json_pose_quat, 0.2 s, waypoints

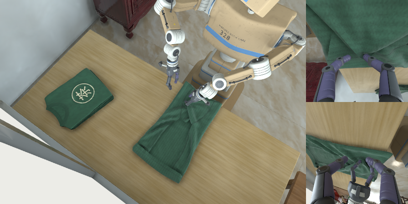R 513 -164 906, 25 28 -93, -97 0 -26, 45, tips 0 -31 146, 0 30 146. L 497 -52 811, 0 -38 -93, 100 0 0, 31, tips 0 24 146, 0 -23 147. Base. Camera 1104 90 2117, -33 -22 -92, -57 82 1
{"right": {"position": [0.513, -0.164, 0.906], "rotation": [0.190, -0.706, 0.682, 0.007], "gripper": 0.045, "thumb": [0.000, -0.031, 0.146], "index": [0.000, 0.030, 0.146]}, "left": {"position": [0.497, -0.052, 0.811], "rotation": [0.135, 0.693, 0.695, -0.136], "gripper": 0.031, "thumb": [0.000, 0.024, 0.146], "index": [0.000, -0.023, 0.147]}, "base": [0.000, 0.000, 0.000]}

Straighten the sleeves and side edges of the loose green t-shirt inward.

{"left": {"position": [0.496, -0.051, 0.817], "rotation": [0.135, 0.693, 0.694, -0.137], "gripper": 0.033, "index": [0.000, -0.024, 0.146]}}
